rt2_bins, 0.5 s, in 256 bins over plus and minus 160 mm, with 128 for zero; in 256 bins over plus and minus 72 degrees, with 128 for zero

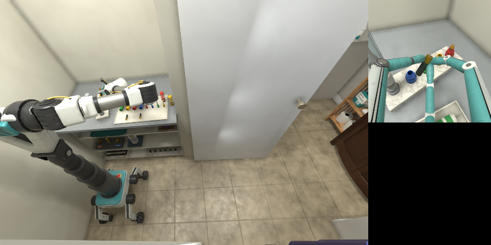R 535 -81 179, 39 79 -48, 72 -58 -38, 8, tips 0 -16 201, 6 5 200, -6 5 199. Base. Camera -407 -776 998, 59 7 -81, -2 -100 -9

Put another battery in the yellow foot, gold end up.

0 177 169 111 138 87 128 255 128 128 128 128 128 128 128 128 128 128 128 128
